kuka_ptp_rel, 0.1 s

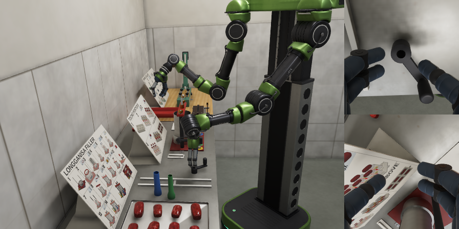R joints 51 10 120 36 -90 135, 443 -543 1054, 20 -12 -97, -98 -10 -19, 38, tips 0 -28 145, 12 27 147, -12 27 147. L joints -18 34 53 35 -107 63, 584 -3 861, 0 0 -100, -75 -66 0, 40, tips 0 29 145, 12 -28 147, -12 -28 146. Torso joints 687. Base. Camera 1316 943 1567, -51 -78 -36, -83 56 -5

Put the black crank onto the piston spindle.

R: GRIP(37.4)
L: PTP_REL {A1 0.00, A2 0.41, A3 -2.11, A4 -0.22, A5 1.41, A6 -0.98}
L: GRIP(39.4)
